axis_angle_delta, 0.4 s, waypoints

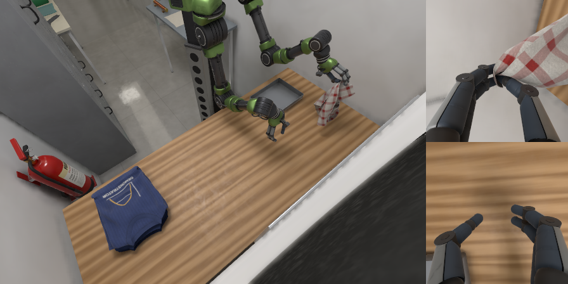R 524 -353 142, 31 -14 -94, -43 -90 -1, 49, tips 0 -33 145, 12 32 147, -12 32 147. L 717 -47 323, 89 -29 -35, -28 25 -93, 0, tips 0 4 146, 12 -5 148, -12 -1 145. Base. Camera 566 -994 1049, -31 42 -85, 87 48 -8

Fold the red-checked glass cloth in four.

right position: 0.0 0.0 0.0; gripper: 4.9; thumb: 0.0 0.0 0.0; index: 0.0 0.0 0.0; middle: 0.0 0.0 0.0
left position: 0.0 0.4 5.0; rotation: -0.80 -0.40 0.45 13.1; thumb: 0.0 -3.1 -2.0; index: 0.0 2.7 -1.5; middle: 0.0 2.1 -1.2
base: 0.0 0.0 0.0
